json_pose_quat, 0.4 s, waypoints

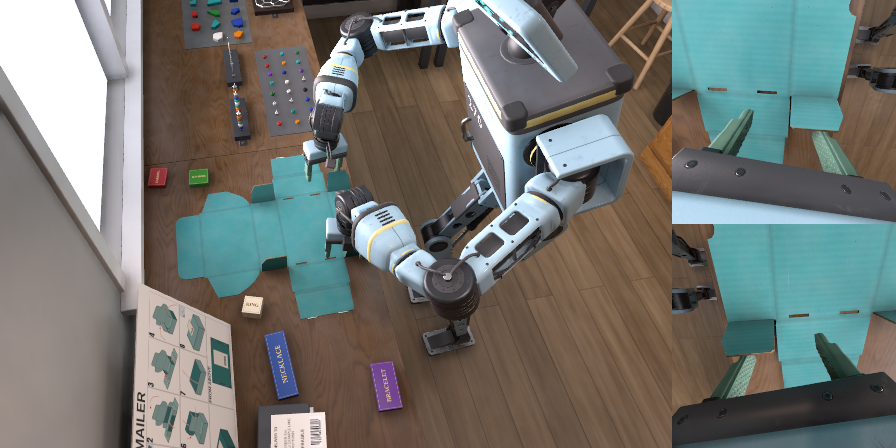R 464 -142 64, 6 1 -100, 98 18 6, 76. L 460 129 65, 6 -1 -100, -98 18 -6, 76. Base. Camera 662 831 1252, -14 -55 -82, -98 20 3
{"right": {"position": [0.464, -0.142, 0.064], "rotation": [0.020, 0.641, 0.767, 0.020], "gripper": 0.076}, "left": {"position": [0.460, 0.129, 0.065], "rotation": [0.022, -0.640, 0.768, -0.024], "gripper": 0.076}, "base": [0.000, 0.000, 0.000]}

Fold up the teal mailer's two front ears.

{"right": {"position": [0.463, -0.104, 0.067], "rotation": [0.003, 0.705, 0.708, 0.043]}, "left": {"position": [0.459, 0.092, 0.067], "rotation": [0.004, -0.704, 0.709, -0.044]}}
